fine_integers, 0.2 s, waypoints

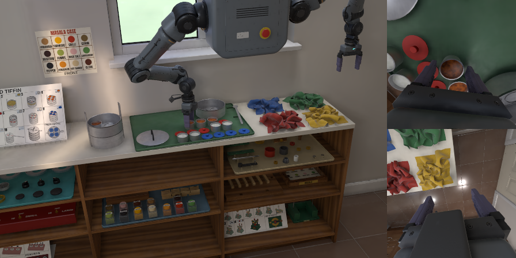R 166 -627 1125, 0 0 -100, 0 -100 0, 94. L 284 206 880, 0 0 -100, 89 -46 0, 70. Base. Camera -1623 566 1822, 87 -17 -45, -22 -98 -4
16639,-62666,112535,31415,-1,0,9400,28434,20638,87980,-26845,-16297,59,6985,0,0,0

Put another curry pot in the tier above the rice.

16651,-62741,112629,31420,-3,5,9400,28434,20638,87380,-26924,-16177,-28,4485,15,-21,1
